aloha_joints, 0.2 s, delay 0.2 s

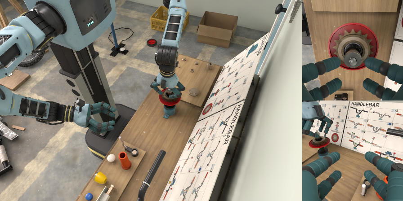R joints -47 116 -36 135 93 67 61, 320 -272 211, 82 47 -31, 50 -87 0, 39, tips 19 -28 131, 19 28 131, -19 28 131, -19 -28 131. L joints 76 9 -98 82 -102 78 76, 440 -33 153, 0 0 -100, 100 0 0, 32, tips 19 24 109, 19 -24 109, -19 -24 109, -19 24 109. Torso joints 820. Base. Camera 706 -572 905, -33 51 -80, 88 48 -7
[1.333, 0.153, -1.703, 1.433, -1.785, 1.370, 1.318, 0.28, 0.019, 0.024, 0.109, 0.019, -0.024, 0.109, -0.019, -0.024, 0.109, -0.019, 0.024, 0.109, -0.828, 2.029, -0.632, 2.361, 1.615, 1.172, 1.056, 0.35, 0.019, -0.028, 0.131, 0.019, 0.028, 0.131, -0.019, 0.028, 0.131, -0.019, -0.028, 0.131, 0.820, 0.000, 0.000, 0.000]

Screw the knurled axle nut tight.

[1.287, 0.166, -1.633, 1.389, -1.831, 1.411, 2.296, 0.28, 0.019, 0.024, 0.109, 0.019, -0.024, 0.109, -0.019, -0.024, 0.109, -0.019, 0.024, 0.109, -0.828, 2.029, -0.633, 2.361, 1.615, 1.172, 1.056, 0.35, 0.019, -0.028, 0.131, 0.019, 0.028, 0.131, -0.019, 0.028, 0.131, -0.019, -0.029, 0.131, 0.820, 0.000, 0.000, 0.000]
